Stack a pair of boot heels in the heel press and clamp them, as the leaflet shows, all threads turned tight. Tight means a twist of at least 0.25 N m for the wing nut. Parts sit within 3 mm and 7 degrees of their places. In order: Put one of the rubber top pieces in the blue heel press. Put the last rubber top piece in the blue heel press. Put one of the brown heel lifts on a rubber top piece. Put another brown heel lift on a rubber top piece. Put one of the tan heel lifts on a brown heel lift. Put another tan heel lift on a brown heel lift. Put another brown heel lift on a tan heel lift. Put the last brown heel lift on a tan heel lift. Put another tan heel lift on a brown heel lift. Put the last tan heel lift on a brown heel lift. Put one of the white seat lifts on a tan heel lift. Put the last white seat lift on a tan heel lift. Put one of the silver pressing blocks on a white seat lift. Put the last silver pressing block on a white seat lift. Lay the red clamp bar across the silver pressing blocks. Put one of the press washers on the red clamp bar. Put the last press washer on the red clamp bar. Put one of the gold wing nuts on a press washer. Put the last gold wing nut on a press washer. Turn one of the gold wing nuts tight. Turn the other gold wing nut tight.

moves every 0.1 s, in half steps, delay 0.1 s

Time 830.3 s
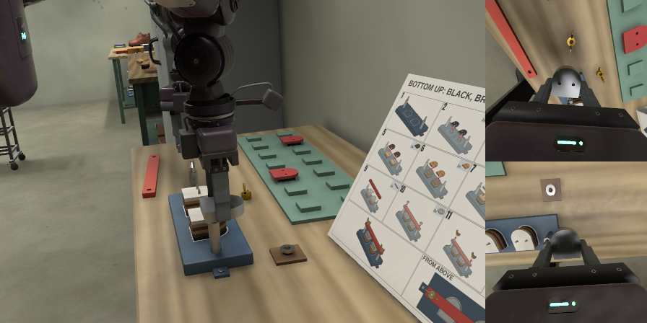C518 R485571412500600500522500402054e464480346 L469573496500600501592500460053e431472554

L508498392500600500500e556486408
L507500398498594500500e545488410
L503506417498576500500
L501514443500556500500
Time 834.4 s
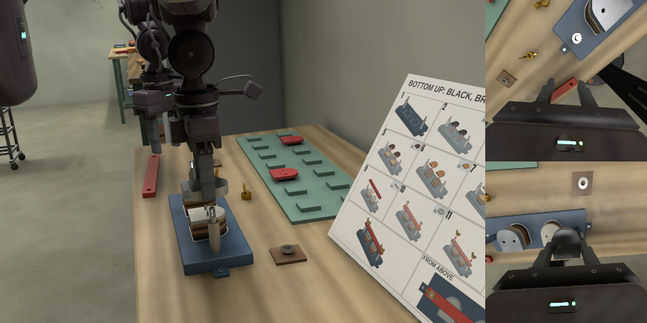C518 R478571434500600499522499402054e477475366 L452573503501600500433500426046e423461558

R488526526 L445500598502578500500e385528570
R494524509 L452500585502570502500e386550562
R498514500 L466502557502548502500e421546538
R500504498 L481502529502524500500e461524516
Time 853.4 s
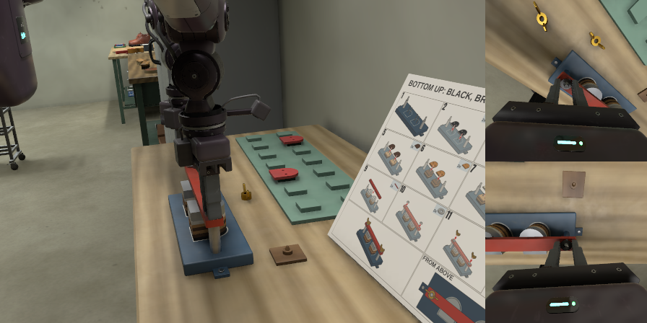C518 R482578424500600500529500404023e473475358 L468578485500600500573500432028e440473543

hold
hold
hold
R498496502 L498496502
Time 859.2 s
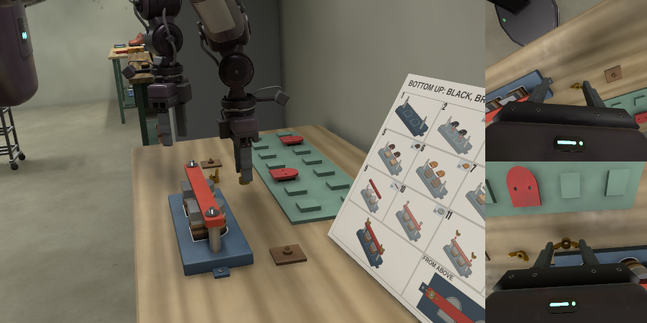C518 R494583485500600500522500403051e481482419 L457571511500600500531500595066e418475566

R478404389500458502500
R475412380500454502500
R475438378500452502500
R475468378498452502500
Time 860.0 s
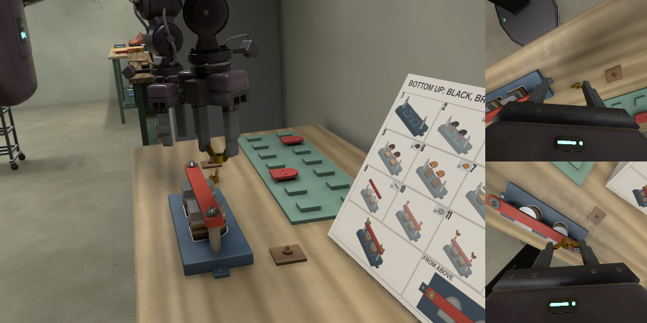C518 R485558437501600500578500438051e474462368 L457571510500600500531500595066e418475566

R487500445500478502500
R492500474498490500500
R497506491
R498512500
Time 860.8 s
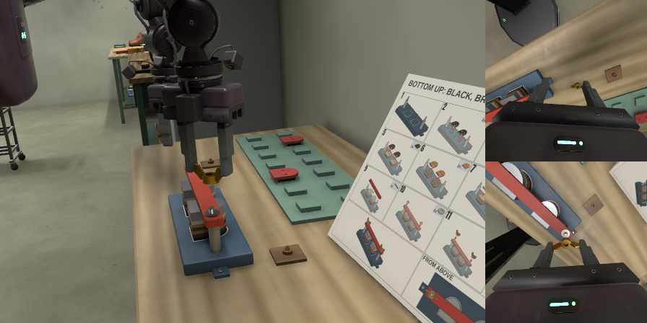C518 R482561423500600500588500453051e468464356 L457571510500600500531500595066e418475566

hold
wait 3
R498498502
R497498504
hold
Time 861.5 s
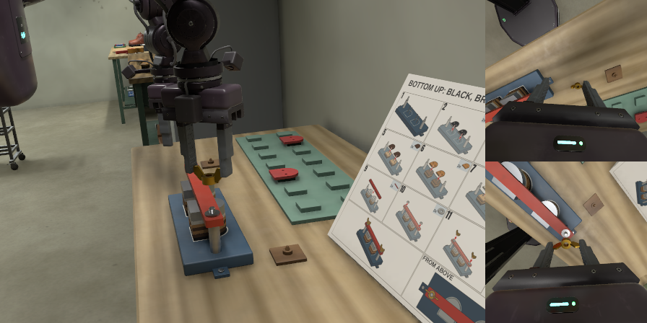C518 R482561423500600500588500453051e469464356 L457571510500600500531500595066e418475566

hold
hold
R498514500
R498528500
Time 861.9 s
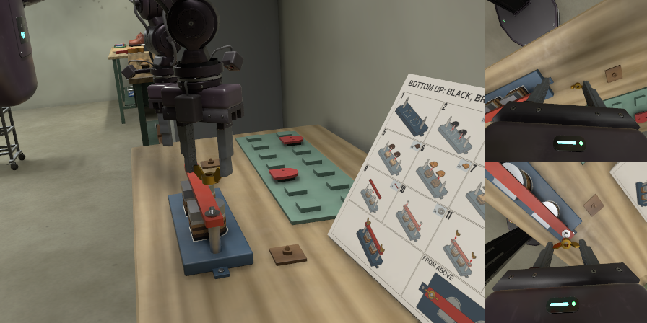C518 R482561424500600500588500453051e469464356 L457571510500600500531500595066e418475566

R498534500
R498532500
R496526499
R496520499
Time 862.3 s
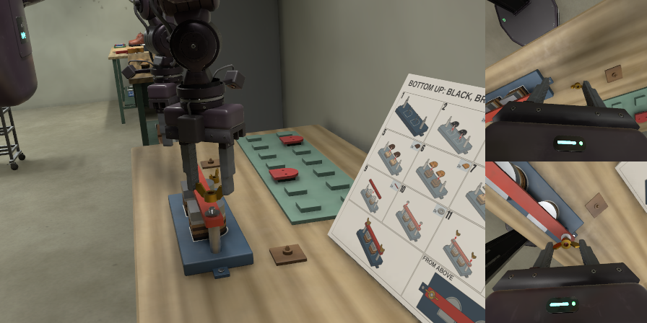C518 R482569424500600500588500453051e471467358 L457571510500600500531500595066e418475566

R498514500
R498512500
hold
R498504500500504500500
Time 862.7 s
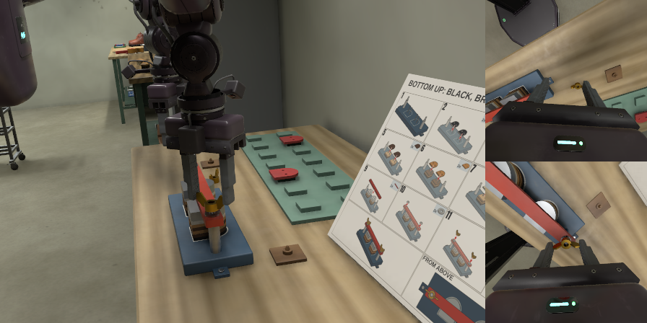C518 R482572424500600500588500453051e472469358 L457571510500600500531500595066e418475566

R498504500500534500500
R498504500500568500500e503506505
R498504500500592500500
R498504500500608500500
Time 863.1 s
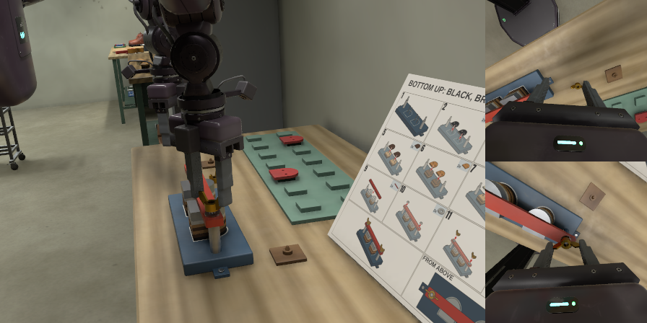C518 R482572424500600500567500425051e472470358 L457571510500600500531500595066e418475566

R498504500500614500500e502514498
R498504500500616500500
R498504500500616500500
R498504500500612500500e502512498
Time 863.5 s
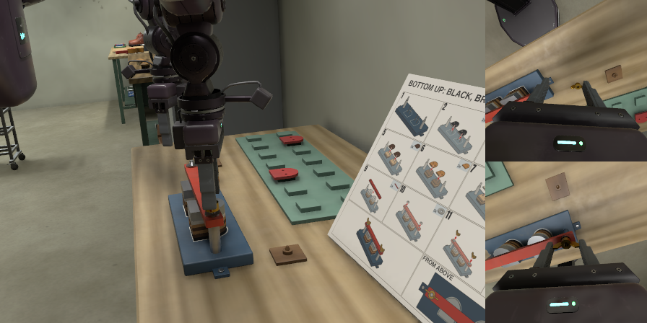C518 R482572423500600500486500401051e472473357 L457571510500600500531500595066e418475566

R498504500500600500500
R498504500500580500500
R498504500500544500500
R498504502500514500500
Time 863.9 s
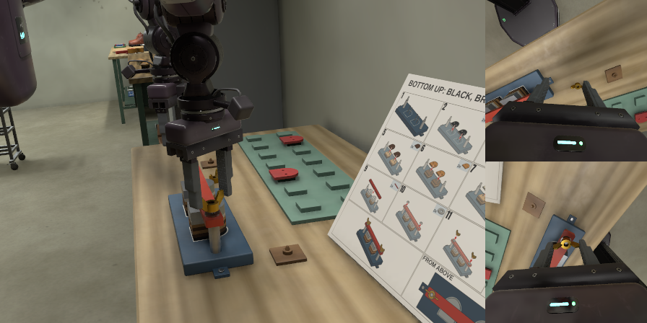C518 R482572423500600500428500431051e472475356 L457571510501600500531500595066e418475566

R498504502500504500500
hold
hold
L506496503
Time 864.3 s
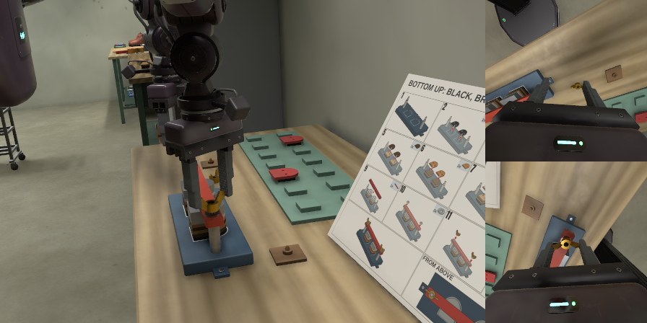C518 R482572423500600500426500433051e472475356 L457571510500600500531500595066e418475566

L515498507
L537522512
L558550518
L567562521e541526472
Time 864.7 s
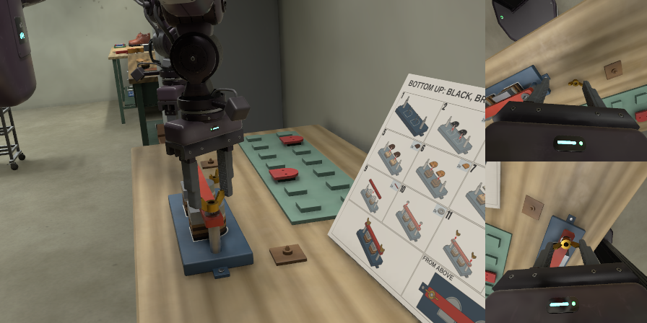C518 R482572423500600500426500433051e472475356 L463574512500600500531500595066e419476565

L565560521500500500500
L546542516
L521522508
L506508503
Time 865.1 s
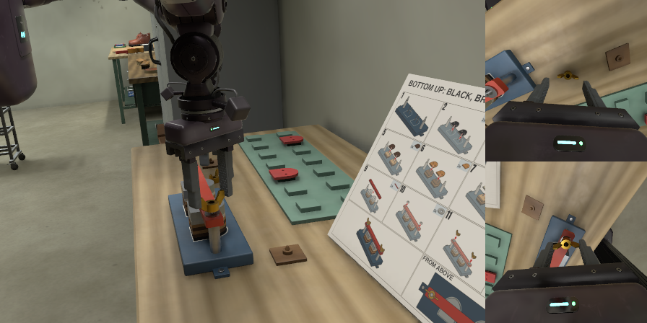C518 R482572423500600500426500433051e472475356 L476586516500600500531500595066e427481560

L500502502
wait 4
L498498502
hold
L498500502
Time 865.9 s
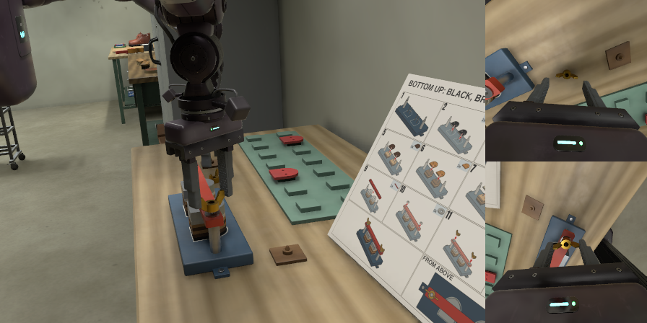C518 R482572423500600500426500433051e472475356 L476586516500600500531500595066e427482560

hold
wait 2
L498508502
L498518502
L498526502
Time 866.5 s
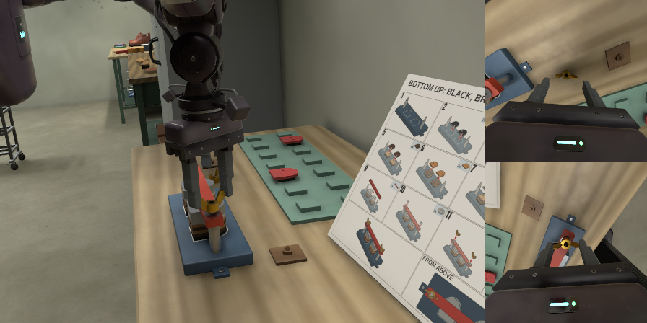C518 R482572423500600500426500433051e472475356 L476587517500600500531500595066e427482560

L498528502
L496526501
L498520502500500500460
L498514502500500500460
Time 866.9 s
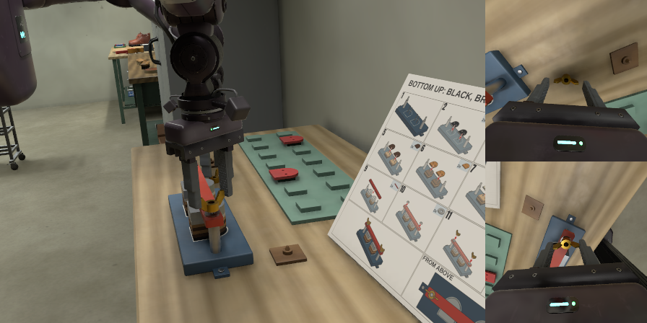C518 R482572423500600500426500433051e472475356 L476593517500600500531500595066e428486559

L498508500500500500460
L498502500500500500460
L498500500500500500490
L498500500500500500490
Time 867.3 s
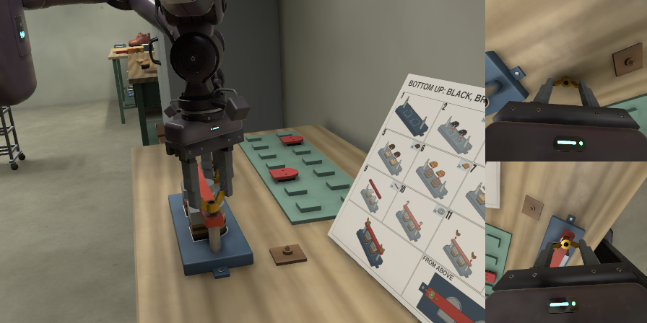C518 R482572423500600500426500433051e472475356 L476595517500600500531500595051e429487559

L498500500500500500490
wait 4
L498484500
L498466500e498478502
L498436500e490462509
L497408495e489454506
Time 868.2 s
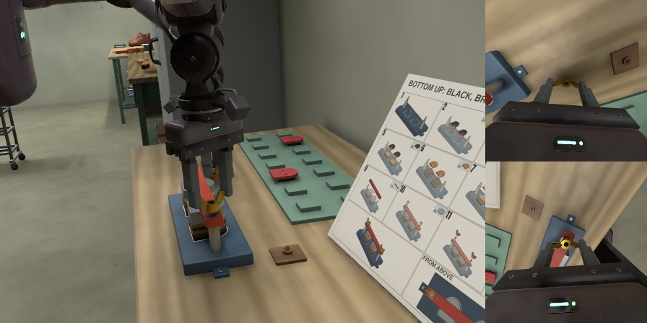C518 R482572423500600500426500433051e472475356 L476592517500600500531500595051e428485559

L494396477500504500500e492448501
L486398451500508500500e505446485
L479404418500510500500e520434463
L475418393500512500500e532422440
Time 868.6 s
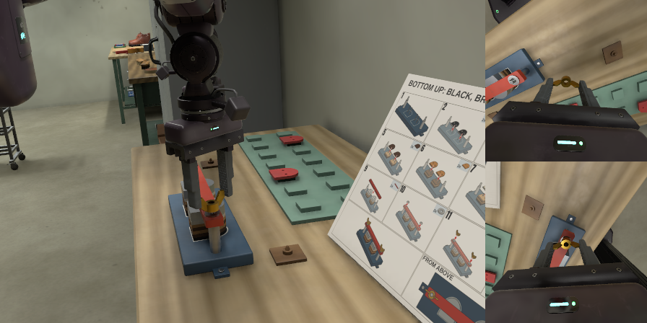C518 R482572423500600500426500433051e472475356 L474570511501600500534500594051e426473560

L473450394500512502500e537446437
L474480409500510502500e537480445
L483496441500508500500
L493500470
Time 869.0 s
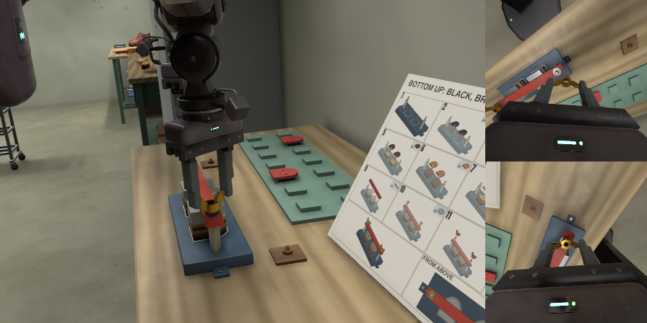C518 R482572423500600500426500433051e472475356 L469558489500600501541499591051e433461547

L496506489
L496512499
L498510502
L500506502
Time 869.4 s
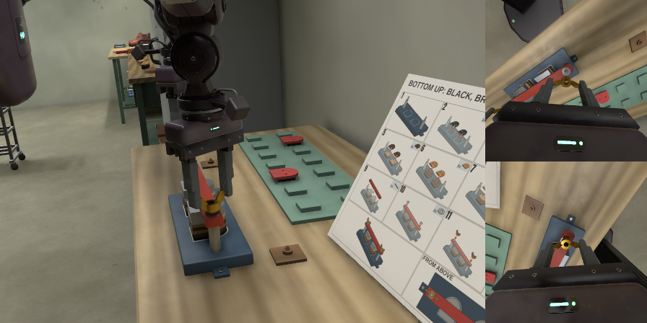C518 R482572423500600500426500433051e472475356 L468560485500600501543499590051e436462545

hold
hold
L498500502
hold
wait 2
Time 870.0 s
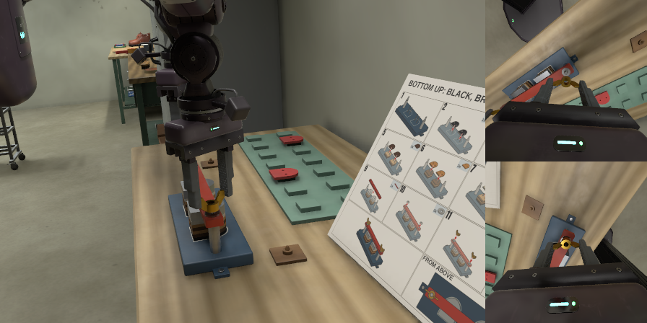C518 R482572423500600500426500433051e472475356 L468561485500600501543499590051e436463545

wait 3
L497512504
L497528504
L498534502
L498532500
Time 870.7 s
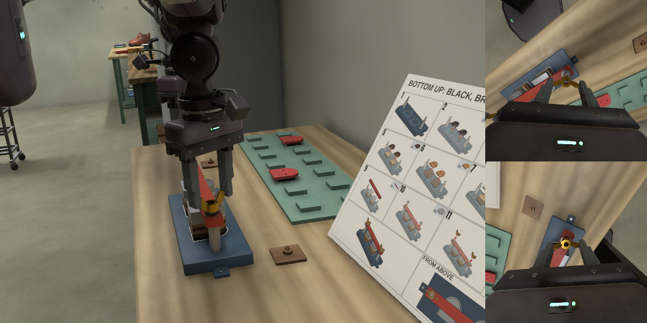C518 R482572423500600500426500433051e472475356 L468565485500600501543499590051e437465545

L496526499
L498520502
L498516502
L498512502498500500500
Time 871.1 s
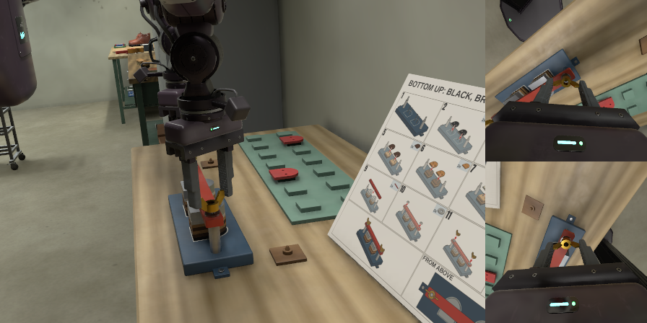C518 R482572423500600500426500433051e472475356 L468571485500600501543499590051e438469544

L498508502
L498504502500506500500e503498492
L498504502500534500500e501488492
L498504502500568500500
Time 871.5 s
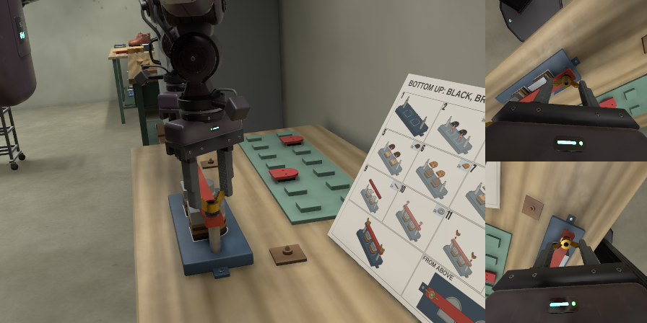C518 R482572423500600500426500433051e472475356 L468572485500600500548500588051e438469544

L498504502500594500500
L498504502502608500500e503476482
L498504502502614500500
L498504502500616500500e502472478
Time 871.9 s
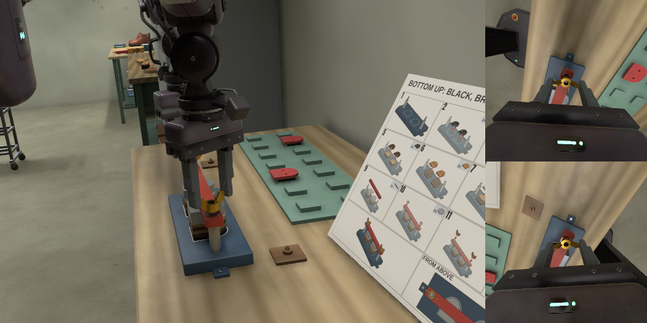C518 R482572423500600500426500433051e472475356 L468572485500600500594500533051e438464542

L498504502500616500500
L498504502500614500500e502474474
L498504502500600500500
L498504502500578500500
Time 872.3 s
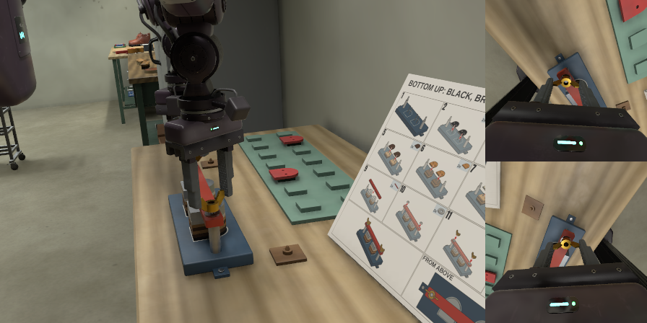C518 R482572423500600500426500433051e472475356 L468572485500600500587500450051e438458537

L496504501500544500500
L496504501500516500500
hold
hold
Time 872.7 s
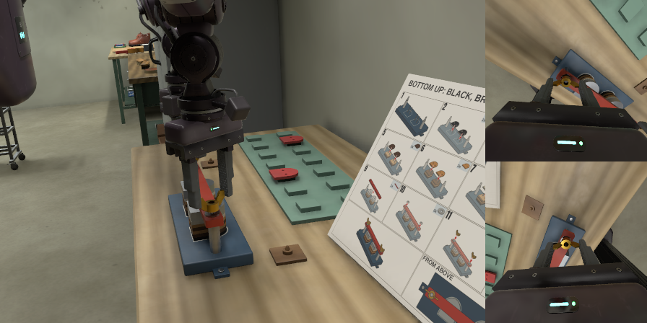C518 R482572423500600500426500433051e472475356 L468572485500600500570500428051e438455535

R498504502500500500515 L496506501500500500515
hold
hold
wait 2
L498500502
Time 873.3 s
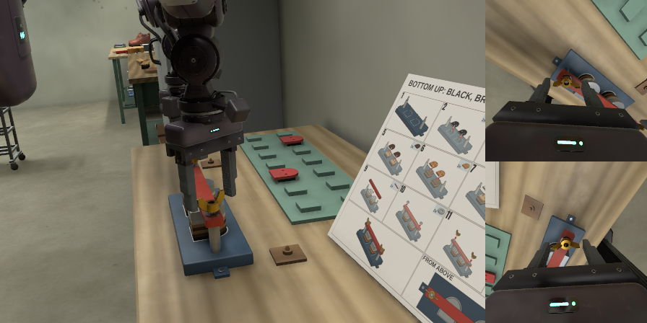C518 R482573423500600500426500433066e472476357 L468573485500600500570500428066e438456535

R492496511 L487496496
R483494530 L466494486
R490494547 L450496496e493490503
R515496557 L442498519
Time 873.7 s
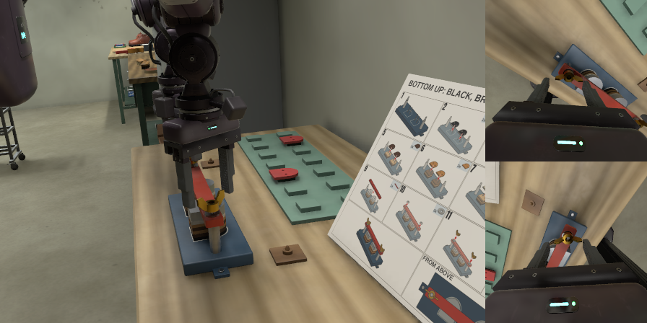C518 R480572428500600500426500433066e473475359 L464572483500600500570500428066e438455536

R537498549e522490548 L451500539
R548498528 L471500552
R551498500 L497500554e476518549
R545500471 L524500549e482528546
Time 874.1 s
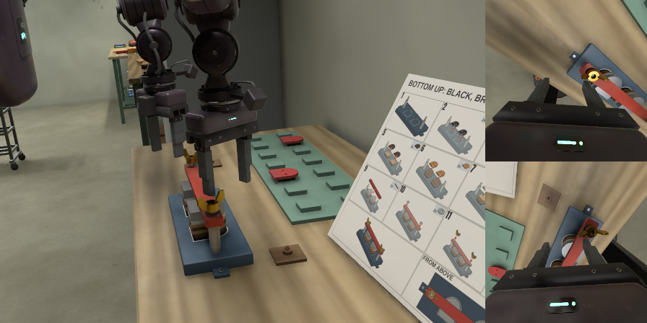C518 R489572436500600500426499433066e478474369 L455572492500600500570500428066e432453542

R528500452 L541500531e495532528
R507500442 L553500509e514528498
R482500450 L546500481
R456500470 L528498456
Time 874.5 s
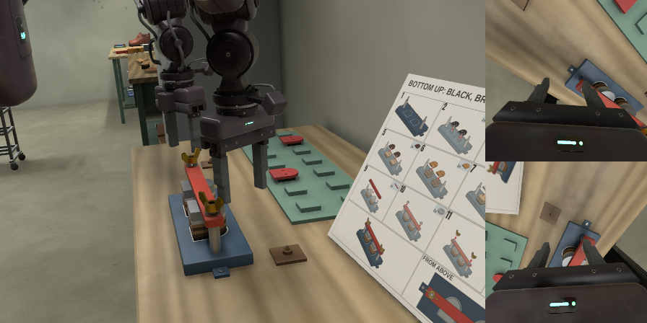C518 R494572426500600500426500433066e475474362 L465572497499600500570500428065e431459549

R444502495 L499498445
R443500525 L470498446500500498500
R460500546 L451500466
R486498559 L440500492
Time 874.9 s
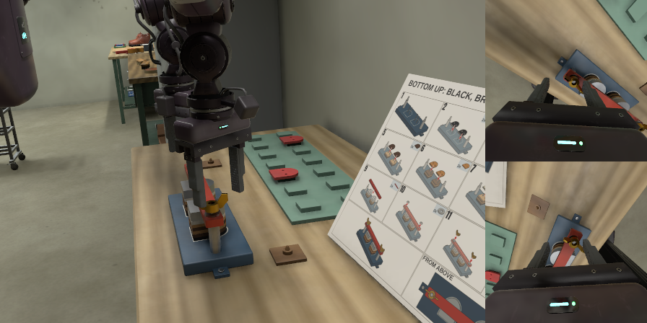C518 R484572428500600500426500433066e474475360 L464572486500600500570500428066e436460542

R516498551 L448500520
R542498531e513492531 L468500545
R552498502 L495502556
R551498472 L524502553e480496523
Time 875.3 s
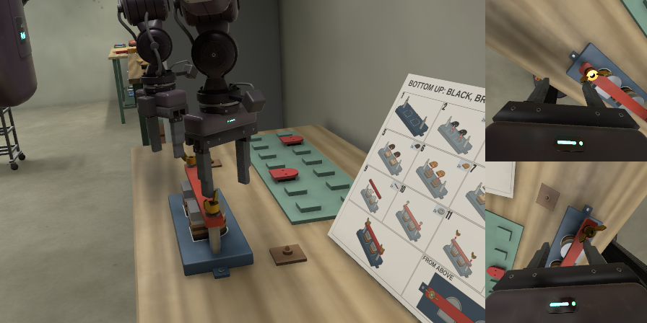C518 R489572436500600500426500433066e478474369 L455572492500600500570500428066e433460547

R532500453 L545500534e495496503
R507500442 L556498507e515502482
R478500450 L546498479
R454500470 L526498456
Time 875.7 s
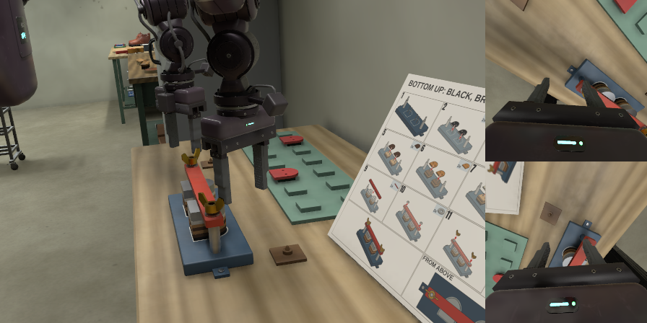C518 R494572426500600500426500433066e475474362 L465573497499600500570500428065e431460549

R444502497 L499498445
R443500527 L470500446
R462500546 L451500466
R488500559 L440500492
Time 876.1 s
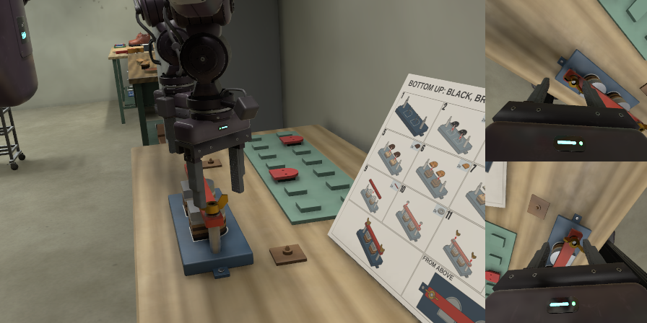C518 R484573428500600500426500433066e474475360 L464573486500600501570501428066e437461542

R516498551 L448500522e482494523
R540498531 L468500545
R552498502 L497500556
R549498472e491492480 L526500553
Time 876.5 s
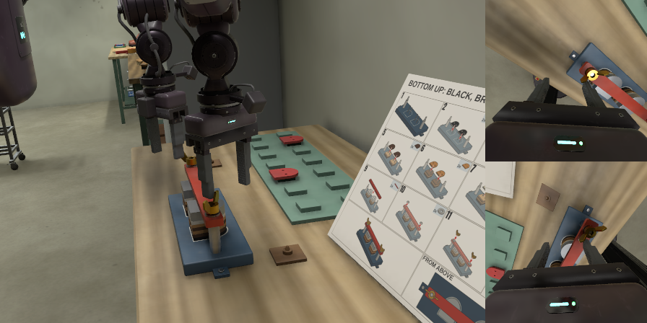C518 R489573436500600499426499433067e478475369 L455573492500600500570500428066e433460547

R532498453 L545500534
R507500442 L556500507
R478500450 L546500479
R454500470 L526498454
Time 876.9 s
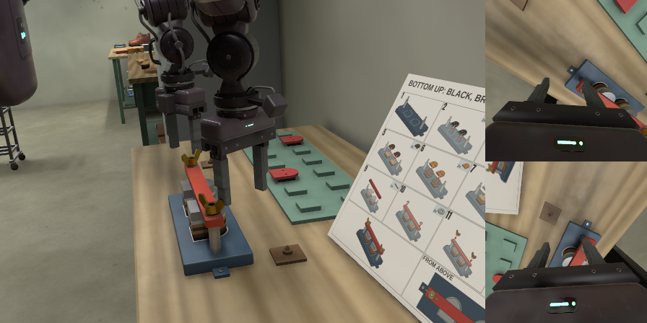C518 R493573426500600500426500433066e475474362 L465573497499600500570500428065e431461549

R444500497 L497498445
R445500527 L470498448e519498471
R462500548 L451498466
R488498559 L440500494
